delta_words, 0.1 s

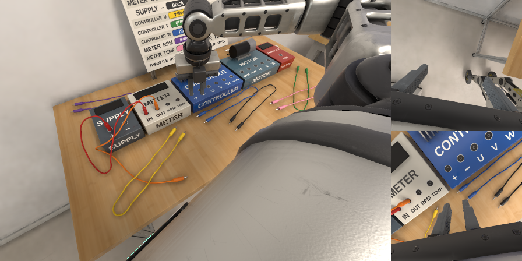R 3 343 403, -1 99 12, 99 -1 16, 24. L -487 263 -177, -11 98 17, 83 0 56, 110. Base. Head -43 54. Camera 479, 0 81 58, 100 0 0

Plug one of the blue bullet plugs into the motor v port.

R right 15 down 8 away 2 tipnear 6 cw 8 tipright 1 B500500500
